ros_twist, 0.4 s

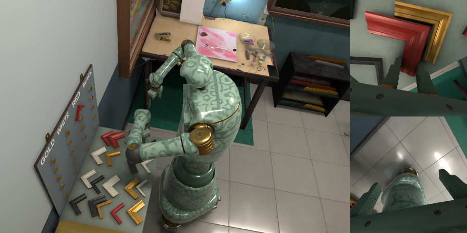R 300 -377 -8, 0 1 -100, -56 -83 0, 110. L 358 -28 18, -1 0 -100, 57 -82 0, 28. Base. Camera 322 1000 1389, -9 -67 -74, -99 0 12

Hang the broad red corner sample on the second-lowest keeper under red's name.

right_twist: {linear: {x: 0.000, y: 0.000, z: 0.000}, angular: {x: 0.00, y: 0.00, z: 0.00}}
right_gripper: {position: 0.110}
left_twist: {linear: {x: 0.019, y: 0.008, z: 0.086}, angular: {x: -0.03, y: -0.33, z: 0.02}}
left_gripper: {position: 0.000}
cmd_vel: {linear: {x: 0.000, y: 0.000}, angular: {z: 0.000}}
